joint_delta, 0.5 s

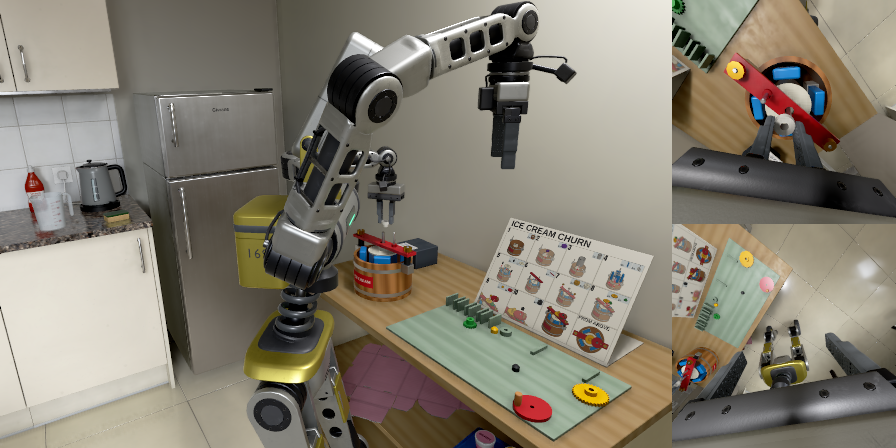R joints 158 11 -130 66 -25 106 -141, 391 -100 575, 0 0 -100, 0 -100 0, 110. L joints 82 132 -79 118 -83 92 -119, 144 544 255, 0 0 -100, -97 26 0, 26. Torso joints 467. Base. Camera 256 -942 712, -18 94 -30, 98 18 -2

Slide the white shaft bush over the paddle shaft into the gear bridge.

L501515472487489477468474 B500500500
